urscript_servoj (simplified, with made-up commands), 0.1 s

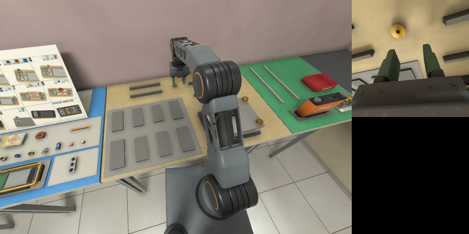R joints -11 39 69 0 72 7, 604 104 59, 0 0 -100, 6 -100 0, 45. Torso joints 385. Base. Head -4 54. Camera 13 161 548, 58 -4 -81, -7 -100 0
servoj([-0.1883, 0.6735, 1.2129, -0.0004, 1.2599, 0.1265])
rq_move(134)
set_torso([0.385])
set_base([0.000, 0.000, 0.0000])
set_head([-0.0716, 0.9500])

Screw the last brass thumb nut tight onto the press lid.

servoj([-0.2161, 0.7665, 1.0914, -0.0028, 1.2801, 0.0504])
